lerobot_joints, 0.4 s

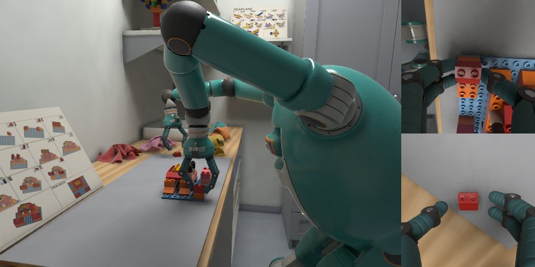R joints 109 77 -90 63 116 -89 -29, 561 -416 60, -20 16 -97, 80 59 -7, 53, tips 0 -36 146, 12 35 146, -12 35 146. L joints 140 54 -114 127 -78 58 90, 374 89 50, -4 2 -100, 100 -2 -4, 25, tips 0 21 144, 12 -21 146, -12 -21 146. Torso joints 365. Base. Camera 259 884 338, 14 -98 -16, -99 -14 1
{"right_j1.pos": 108.8, "right_j2.pos": 76.8, "right_j3.pos": -90.5, "right_j4.pos": 62.7, "right_j5.pos": 115.9, "right_j6.pos": -88.8, "right_j7.pos": -28.8, "right_grip.pos": 42, "right_thumb_x.pos": 0.0, "right_thumb_y.pos": -35.7, "right_thumb_z.pos": 145.6, "right_index_x.pos": 11.5, "right_index_y.pos": 34.6, "right_index_z.pos": 146.4, "right_middle_x.pos": -11.5, "right_middle_y.pos": 34.5, "right_middle_z.pos": 146.3, "left_j1.pos": 140.5, "left_j2.pos": 54.2, "left_j3.pos": -113.6, "left_j4.pos": 127.0, "left_j5.pos": -77.9, "left_j6.pos": 57.9, "left_j7.pos": 90.0, "left_grip.pos": 20, "left_thumb_x.pos": 0.0, "left_thumb_y.pos": 21.5, "left_thumb_z.pos": 143.6, "left_index_x.pos": 11.5, "left_index_y.pos": -20.8, "left_index_z.pos": 146.0, "left_middle_x.pos": -11.5, "left_middle_y.pos": -20.6, "left_middle_z.pos": 145.8, "t1.pos": 364.8, "forward.pos": 0.0, "left.pos": 0.0, "turn_left.pos": 0.0}

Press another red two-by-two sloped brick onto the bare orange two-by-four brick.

{"right_j1.pos": 106.8, "right_j2.pos": 76.5, "right_j3.pos": -90.3, "right_j4.pos": 62.9, "right_j5.pos": 115.7, "right_j6.pos": -86.9, "right_j7.pos": -29.1, "right_grip.pos": 34, "right_thumb_x.pos": 0.0, "right_thumb_y.pos": -30.7, "right_thumb_z.pos": 145.6, "right_index_x.pos": 11.5, "right_index_y.pos": 29.6, "right_index_z.pos": 146.4, "right_middle_x.pos": -11.5, "right_middle_y.pos": 29.5, "right_middle_z.pos": 146.3, "left_j1.pos": 140.6, "left_j2.pos": 54.3, "left_j3.pos": -113.5, "left_j4.pos": 127.0, "left_j5.pos": -77.7, "left_j6.pos": 58.0, "left_j7.pos": 89.8, "left_grip.pos": 9, "left_thumb_x.pos": 0.0, "left_thumb_y.pos": 21.5, "left_thumb_z.pos": 142.6, "left_index_x.pos": 11.5, "left_index_y.pos": -19.8, "left_index_z.pos": 146.0, "left_middle_x.pos": -11.5, "left_middle_y.pos": -19.5, "left_middle_z.pos": 145.8, "t1.pos": 364.8, "forward.pos": -0.1, "left.pos": 0.0, "turn_left.pos": 0.0}
